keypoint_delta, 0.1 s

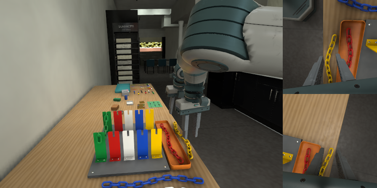R 186 352 870, -7 96 27, 98 2 18, 36. L 201 356 610, 2 99 11, -97 4 -25, 37. Camera 437, -1 27 96, 100 3 0

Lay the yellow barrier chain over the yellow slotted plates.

R500532505508502499509499495 L507534504494498503497502487
